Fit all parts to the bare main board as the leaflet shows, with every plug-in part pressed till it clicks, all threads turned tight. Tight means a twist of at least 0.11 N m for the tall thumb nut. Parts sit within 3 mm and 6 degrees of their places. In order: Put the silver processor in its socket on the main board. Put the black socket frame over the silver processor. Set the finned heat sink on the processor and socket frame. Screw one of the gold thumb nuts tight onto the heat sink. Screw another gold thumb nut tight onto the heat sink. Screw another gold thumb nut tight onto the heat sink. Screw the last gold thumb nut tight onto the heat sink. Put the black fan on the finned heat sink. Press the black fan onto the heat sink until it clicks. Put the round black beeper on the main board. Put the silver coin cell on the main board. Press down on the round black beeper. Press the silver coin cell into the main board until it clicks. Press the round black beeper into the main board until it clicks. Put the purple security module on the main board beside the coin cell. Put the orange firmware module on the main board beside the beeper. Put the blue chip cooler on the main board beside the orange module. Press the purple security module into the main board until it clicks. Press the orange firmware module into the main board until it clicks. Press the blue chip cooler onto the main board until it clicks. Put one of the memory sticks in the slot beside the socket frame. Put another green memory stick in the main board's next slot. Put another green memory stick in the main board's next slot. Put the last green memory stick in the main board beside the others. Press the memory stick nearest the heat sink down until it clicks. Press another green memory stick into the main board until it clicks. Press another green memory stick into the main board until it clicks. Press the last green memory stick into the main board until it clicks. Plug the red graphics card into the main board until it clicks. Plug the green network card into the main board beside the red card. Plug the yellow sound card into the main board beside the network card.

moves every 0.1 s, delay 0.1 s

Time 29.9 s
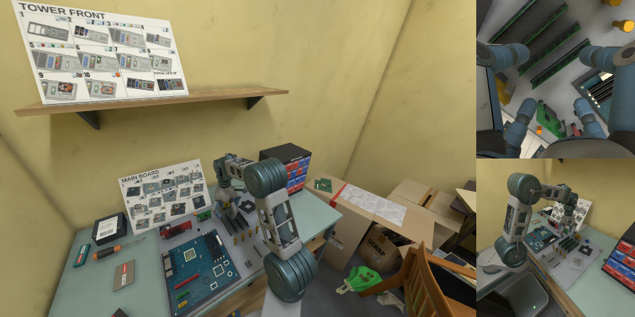C530 R490658398504600494421500439082t500447657i549500657m500548657r451500657e519568342

R527503530499497499500
R527503530499498499500
R527503531499498499500
R527502530499497499500
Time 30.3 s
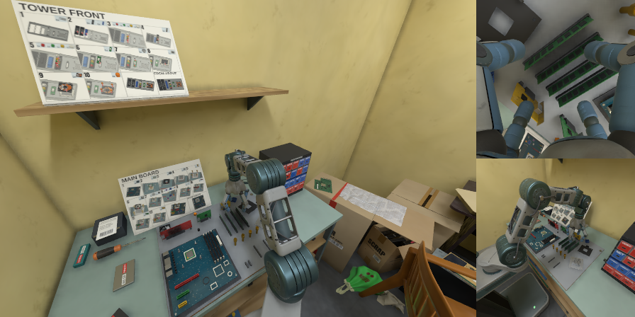C530 R501659411505600492423499436098t500441657i558500657m500558657r442500657e521573351

R527502530499497499500
R527503530499497499500
R526505529499497499500
R518513521
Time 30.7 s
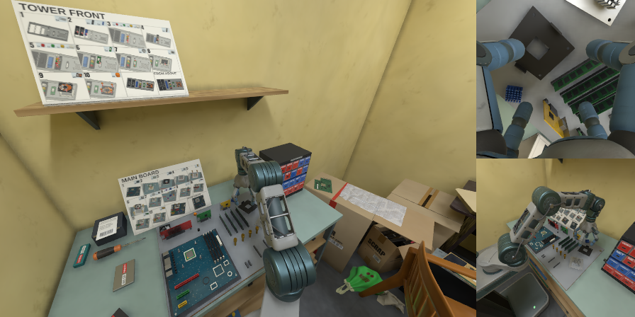C530 R513660423506599490426498433100t500440657i559500657m500559657r441500657e522581361

R510521511500499499500
R504521504
R500517501
R499510500
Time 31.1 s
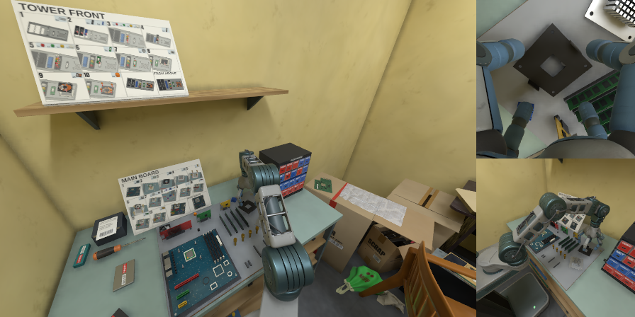C530 R516668426507599490427498432100t500440657i559500657m500559657r441500657e523585364

hold
hold
hold
R501509499
R501519499
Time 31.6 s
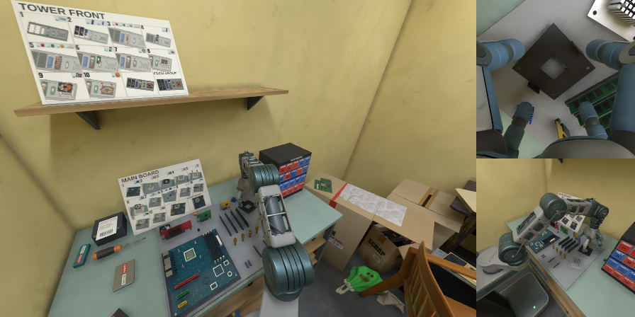C530 R516670426507599490427499432100t500440657i559500657m500559657r441500657e523586365

R501522500
R500518500
R500510500
hold
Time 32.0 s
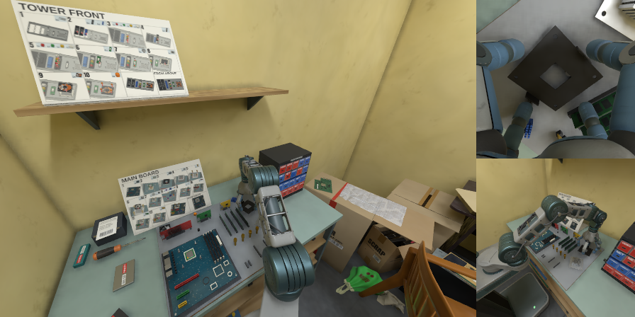C530 R516678426507599490427498432100t500440657i559500657m500559657r441500657e523588366

R500500500
hold
Rt500505500i495500500m500495500r505500500
hold
Rt500505500i495500500m500495500
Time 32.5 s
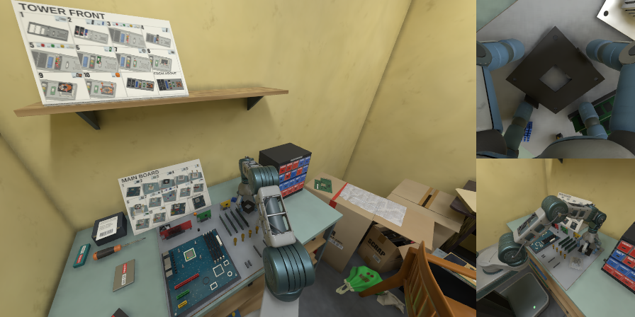C530 R516678426507599490427498432099t500441657i558500657m500559657r441500657e523588366

Ri496500500m500496500r504500500
Rt500511498i481500497m500482497r520500497
Rt500522495i464500491m500466491r536500491
Rt500526493i457500486m500461487r544500486
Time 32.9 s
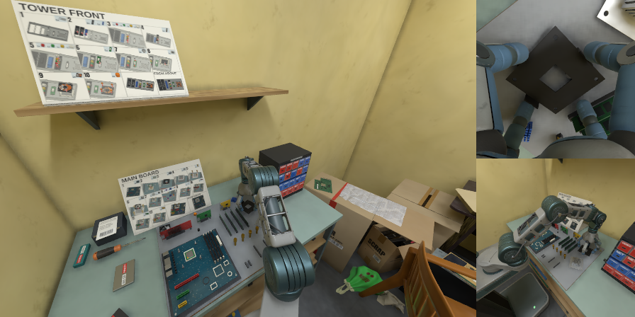C530 R516678426507599490427498432077t500451656i555500657m500547656r445500657e523588366

Rt500492502i498500500m500512502r503500500
Ri498500500
Rt500481505i497500500
Ri495500500r505500500
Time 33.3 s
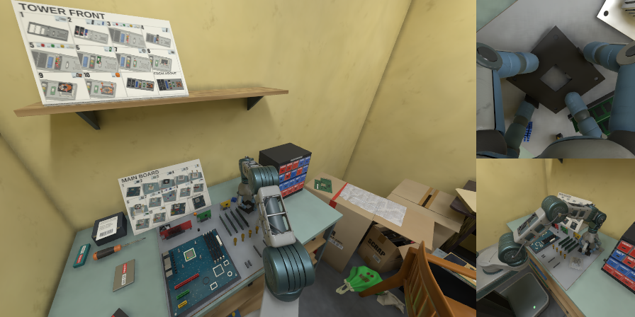C530 R516678426507599490427498432074t500451657i556500657m500544656r445500657e523588366

Ri494500500
Rr506500500
Ri493500500
R500499500i492500500r507500500
R500495500r508500500
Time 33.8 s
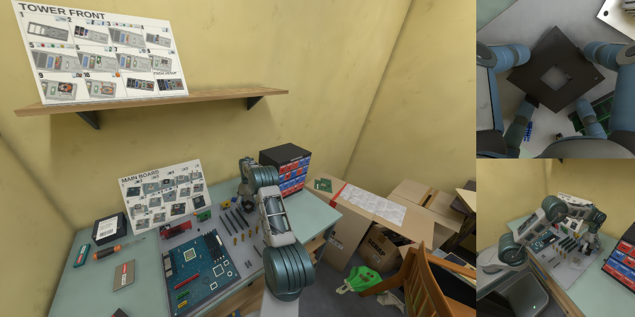C530 R516678426507599490427498432085t500448658i556500658m500552657r445500658e523588366

R500490500i491500499
R499482499i491500499r509500499
R497476496500502500500i490500499r510500499e502492492
R487476486502510500500
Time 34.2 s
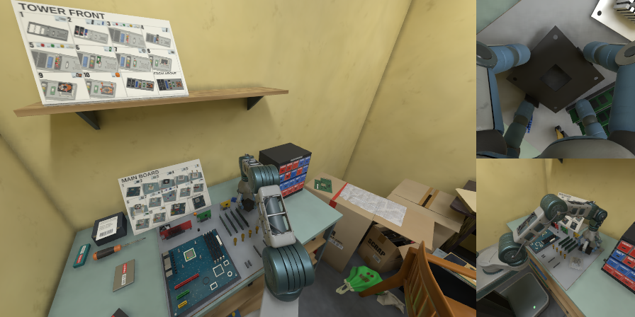C530 R516673426507599490427499432085t500448658i555500658m500552657r444500658e523587365

R477482474502518499500i489500499r511500499
R468489465502523499500i489500498r511500498
R464496461503526499500i488500498r512500498
R463498459503528499500
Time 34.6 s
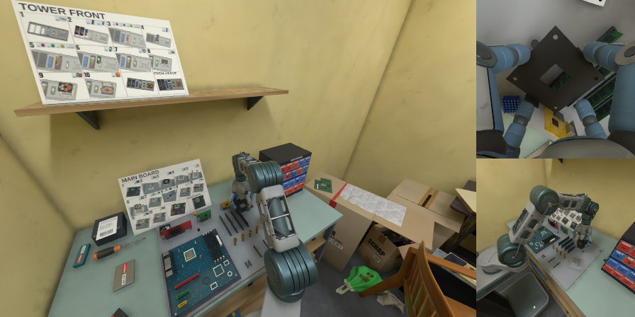C530 R503666412506600493409502459086t500448658i555500658m500552657r445500658e521575353

R462498458502528499500i488500498r513500498
R462499459502528500500i487500498
R463499459502528500500r514500498
R464498459502528500500i486500498
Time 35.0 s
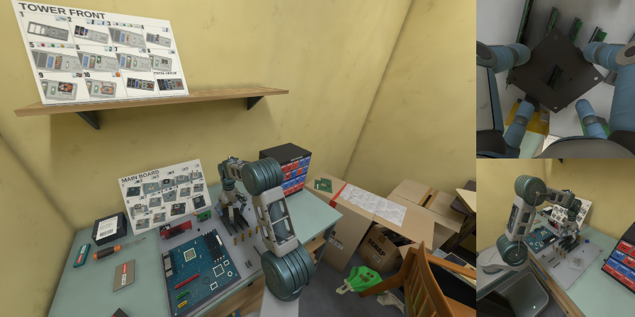C530 R487666395504600495400504499086t500448658i555500658m500552657r445500658e516568342

R463499460502528500500r515500498
R463499460502529500500i485500497r515500497
R463499459502529500500r516500497
R463498459501528501500e491495483
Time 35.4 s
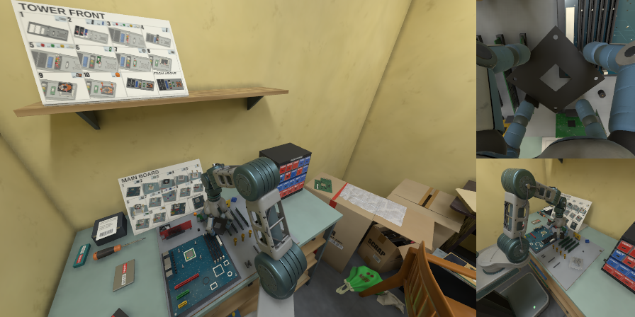C530 R471665378503600498409504541086t500448658i555500657m500552657r445500658e511563333

R463498460501528501500i484500497r516500497
R464499460501528501500r517500497
R463499460501528501500i483500497
R466499463501526501500i482500497
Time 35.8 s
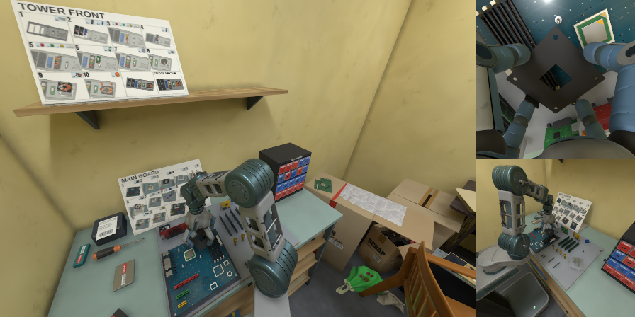C530 R455665361501600499432501574086t500448658i555500657m500552657r445500657e505562327

R473500469501522501500r518500497
R483506481501513501500
R492511492500506501500i481500497
R499509498r519500496
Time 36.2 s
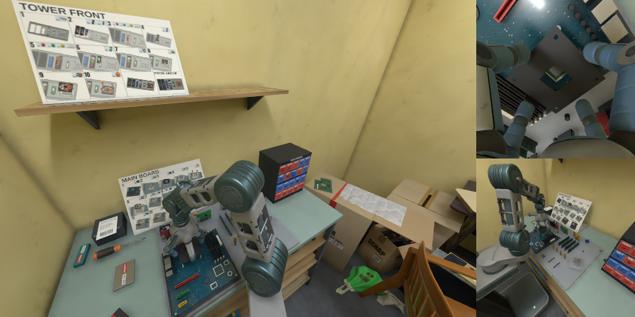C530 R447666352500600501449499586086t500448658i555500657m500552657r445500657e501561324

Ri480500497
Rr520500496
Ri479500497
hold
Ri478500497r521500497
R499502501
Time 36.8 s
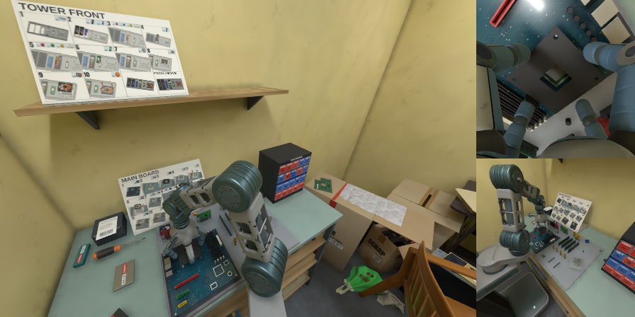C530 R447668352500600500450500587086t500448658i555500658m500552657r446500657e500562324

R499505501501500500500i477500496r521500496
R499507501r522500496
R500508500i477500496
R501506500r523500496
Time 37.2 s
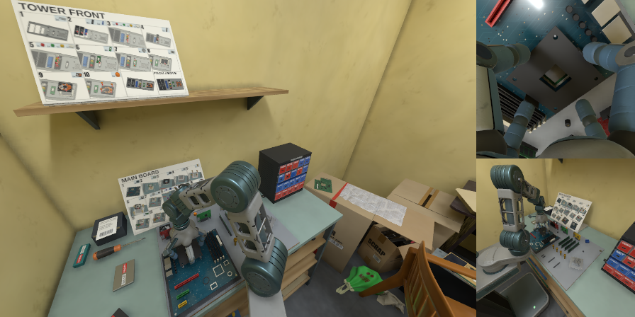C530 R447670352500600501450499587086t500448658i555500658m500552657r445500658e498562325

Ri476500496
R500500500r524500496
Ri475500495
Rr525500495
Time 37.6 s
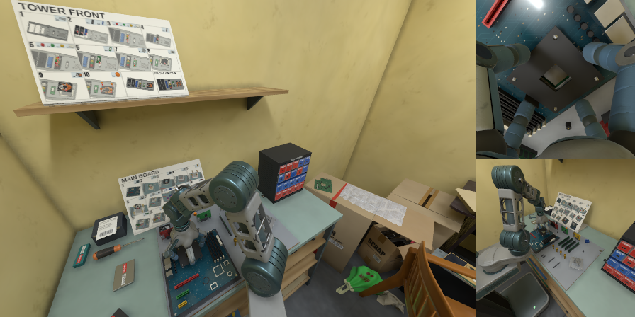C530 R447671352500600501450499587086t500448658i554500658m500552657r445500658e498562325

R500501500
R500504500
R500506500i474500495r526500495
R500507500i474500494
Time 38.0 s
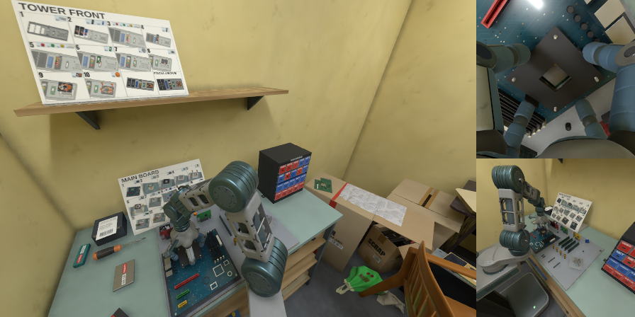C530 R447672352500600501450499587086t500448658i554500658m500552657r445500658e498562326

R500505500r527500494
R500503500i473500494
Rr528500494
hold
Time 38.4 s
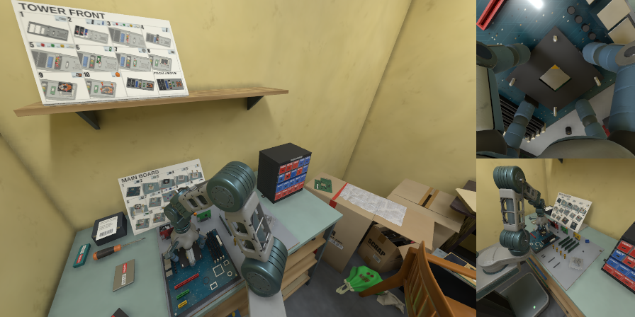C530 R447674352500600501450499587086t500448658i554500658m500552657r445500658e497563326

hold
Rt500493500i479500496m500507501r522500496
Ri480500496r521500496
Ri481500496m500506500r520500496
Ri482500496
Ri483500496r519500497
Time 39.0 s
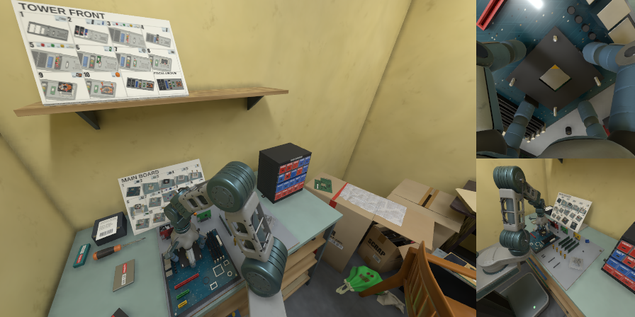C530 R447674352500600501450499587099t500441658i555500657m500559658r445500658e497563326

Rr518500497
R500497500i484500497r517500497
R500492500i485500497r516500497
R506489503
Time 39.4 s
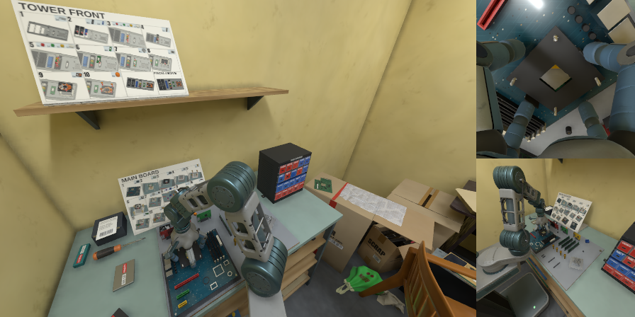C530 R447673352500600501450499587099t500441658i555500657m500559657r445500657e497563326

R516490508i486500498r515500497
R526493513i485500498r513500498
R534496518r499500500
R536498518i474500498r486500502
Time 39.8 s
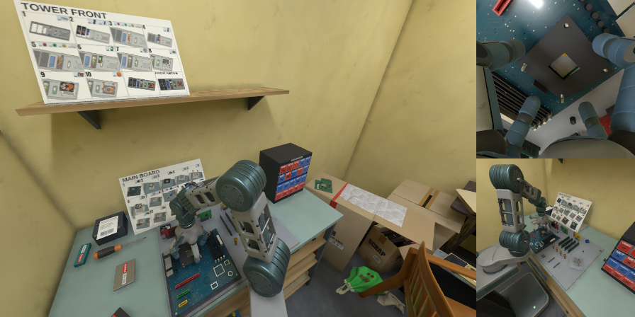C530 R455669356499600501450499587099t500441658i562500657m500559657r458500655e505561326

R529499515i486500500r484500502
R514499508i508500501r488500501
Ri514500502r493500501
Ri512500501r497500500
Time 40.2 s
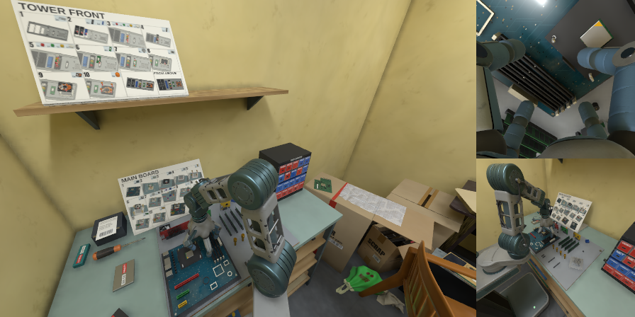C530 R463669360499600501450499587099t500441658i552500657m500559657r443500657e509561325

hold
hold
hold
R505490502500499500500t500506500i494500500m500494500r506500500
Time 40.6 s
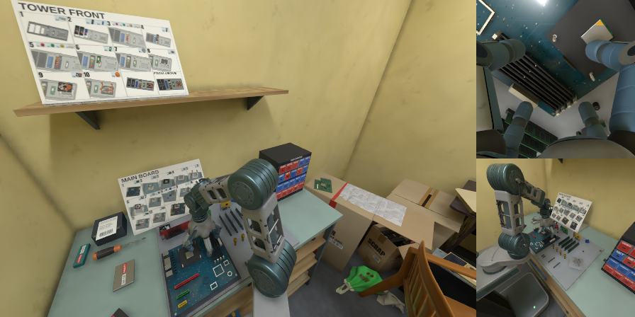C530 R462669360500600501450499587099t500441658i558500657m500559657r441500657e509561325

R511481506500498500500t500512500i488500500m500488500r512500500
R527483514500495500500t500512500i488500500m500488500r512500500
R541492521500492500500t500512500i488500500m500488500r512500500
R549499525499490500500t500505499i493500499m500493499r507500499
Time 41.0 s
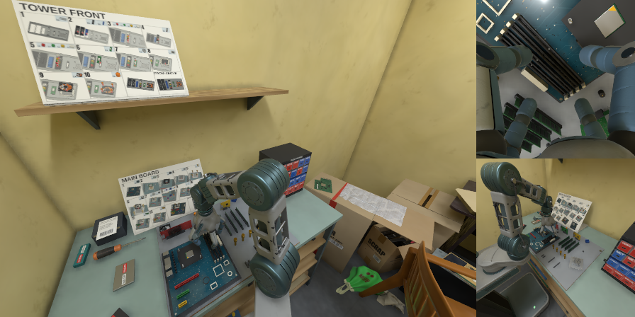C530 R473663366499600501444499583075t500454658i547500658m500548657r453500657e518559323

R551500526500489499500t500519495i472500492m500472492r528500492
R552501527500489499500t500505499i492500499m500492499r507500499
R552501527500489499500t500519494i473500490m500473490r526500490e524503506
R552501527500490500500t500493503i511500504m500510504r489500504
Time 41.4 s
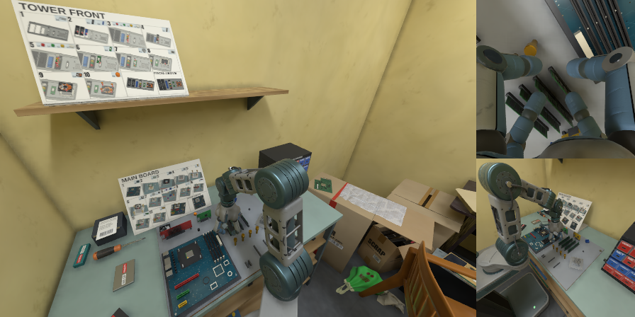C530 R495663377500600500431500573045t500466655i530500654m500530654r470500654e528560325

R551501526500490500500
R550501526500489500500
R550501527500489499500t500495501i509500502r492500502
R551501527501490499500
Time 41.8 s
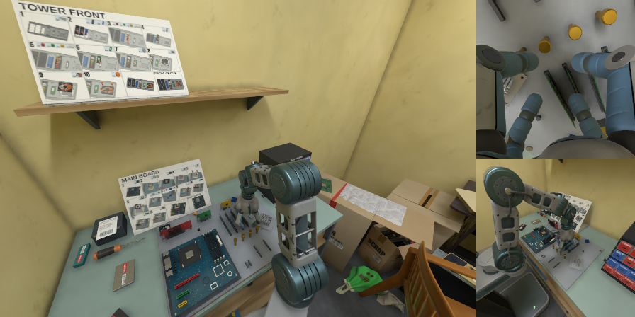C530 R517664388499600500421500561062t500459658i540500658m500540658r460500658e536562329

R550501526501490500500
R546501524500490500500
R539503520500492499500
R523509512501495499500
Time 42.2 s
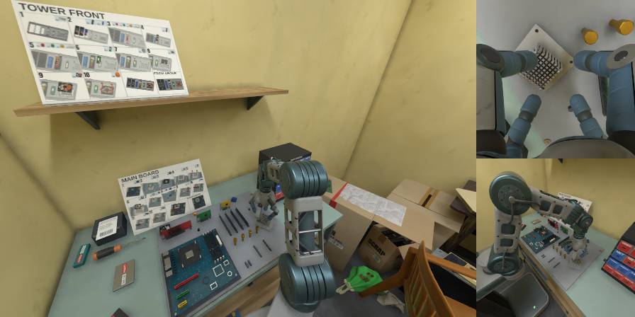C530 R536665398499600499413500550063t500459658i542500658m500541658r459500658e543565335

R509513505
R501509501
hold
R499500500500500500500
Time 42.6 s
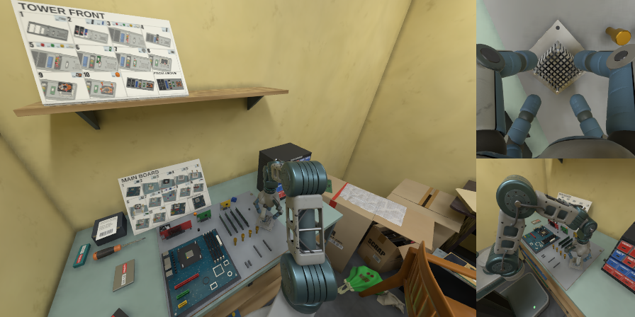C530 R539668399500600500412500548063t500459658i542500658m500541658r459500658e544566337

hold
R500501499
R499506498
R499512498
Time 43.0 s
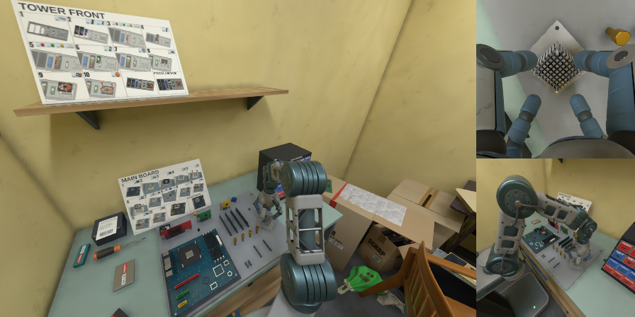C530 R539669399500600500412500548063t500459658i542500658m500541658r459500658e543566338

R499516499
R499516499
R499514499
R500511500
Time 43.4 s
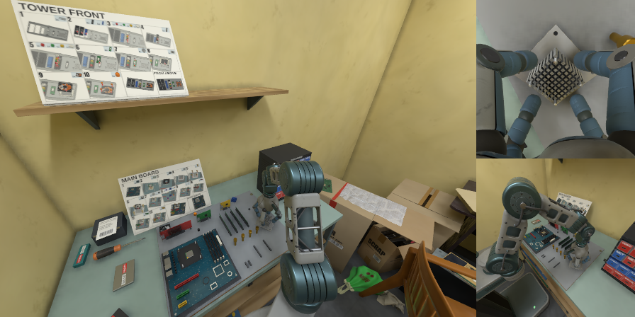C530 R538676398500600500412500548063t500459658i542500658m500541658r459500658e543568340

R500506500
hold
hold
Rt500506500i493500500m500494500r506500500
Rt500511500i489500500r511500500
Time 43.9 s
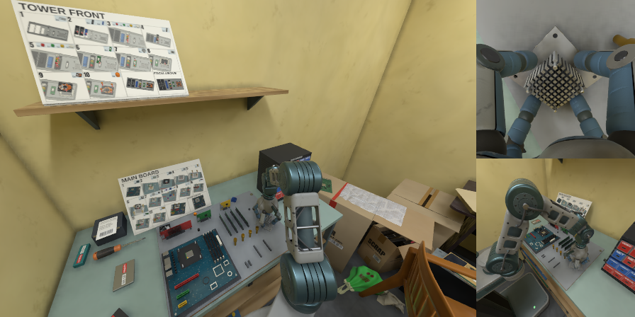C530 R538677398500600500412500548063t500459658i542500658m500541658r459500658e543568341

Rt500505500i494500500m500494500r507500500
Rt500506500i494500500m500494500r505500500
Rt500507498i491500497m500490497r509500497
Rt500519492i472500487m500473487r528500487
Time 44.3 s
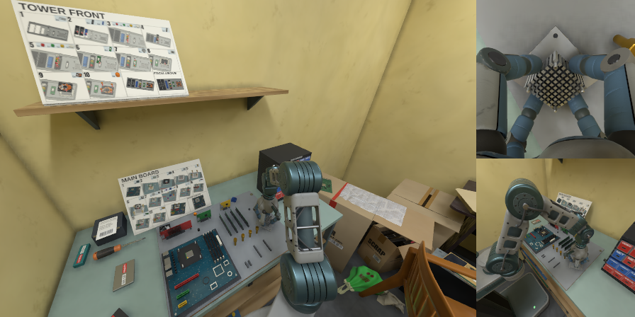C530 R538677398500600500412500548047t500467658i533500657m500533657r467500657e543568341

Rt500529485i458500475m500459475r543500475
Ri460500477m500460477r541500477
R500498500t500526486r540500477
R500494500t500527486i460500476m500460476r541500476
R500488500i459500475r541500475
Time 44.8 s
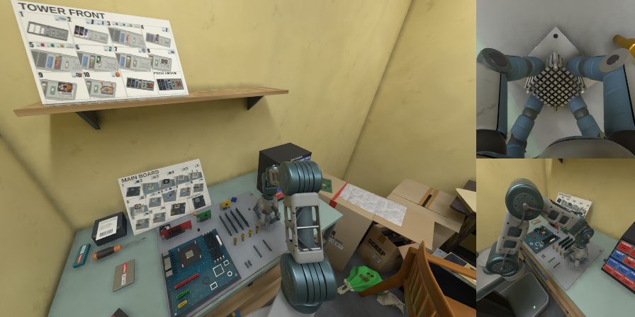C530 R538677398500600500412500548045t500468656i532500657m500532657r468500657e543568341

R499479500t500530484i456500472m500456472r544500472
R497472498499500500500t500531483i455500470m500455470r546500470
R489468494499502500500i454500470m500454470r546500469
R478470488500504500500i454500469
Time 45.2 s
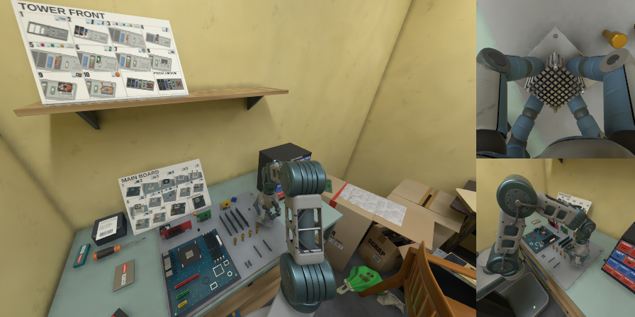C530 R536666397500600500413500549045t500468656i532500657m500532657r468500657e542565335

R464480482500506500500t500532483m500454469r547500469
R454491477500508500500e487494484
R449498475499509500500
R450500473500509500500
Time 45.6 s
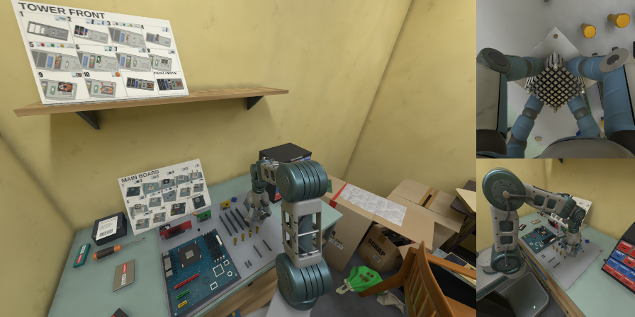C530 R518661389500600500419500558045t500468656i532500657m500532657r468500657e537561328

R449501473500508500500
R449501474499508500500
R449500474499509500500
R449500474500509500500
